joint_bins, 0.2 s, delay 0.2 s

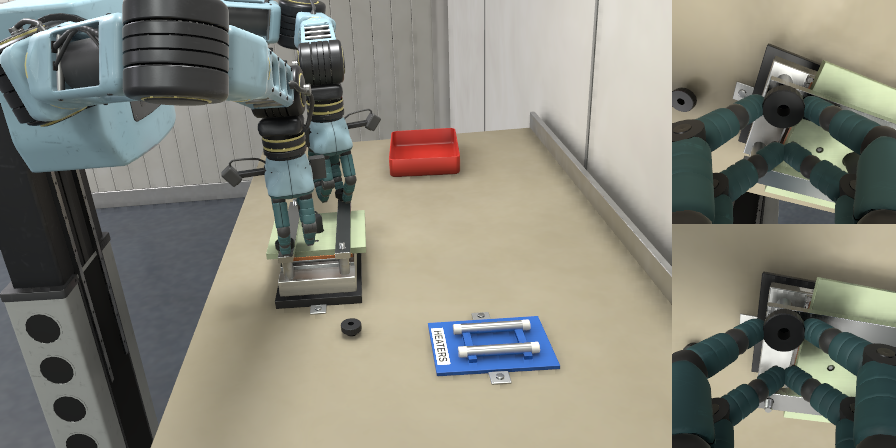R joints 105 43 -119 132 86 -69 -14, 329 -126 99, 0 0 -100, -19 98 0, 22, tips 19 -19 130, 19 19 131, -19 6 127, -19 -5 126. L joints 79 28 -91 113 -101 88 15, 376 41 98, -1 0 -100, 35 -94 -1, 22, tips 18 19 130, 19 -19 131, -19 -6 126, -19 6 126. Torso joints 779. Base. Camera 459 -1001 530, -7 90 -42, 99 4 -9

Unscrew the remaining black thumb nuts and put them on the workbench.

129 124 127 132 127 130 44 16 128 128 128 128 128 128 128 128 128 128 128 128 123 126 134 120 126 132 212 16 128 128 128 128 128 128 128 128 128 128 128 128 128 128 128 128
